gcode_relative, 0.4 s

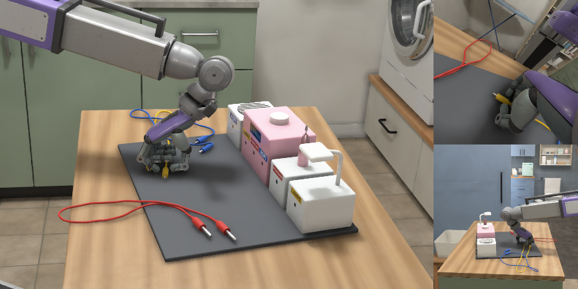R 575 -229 8, 5 -18 -98, -100 7 -7, 6, tips 17 30 104, 18 65 105, 7 36 87, -9 31 78, -18 32 71. Base. Camera 541 -1441 675, 10 89 -44, 99 -9 4

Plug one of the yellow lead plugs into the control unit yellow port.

G91 G1 X-0.5 Y0.8 Z-4.6 A0.0 B0.0 C0.0 S6.1
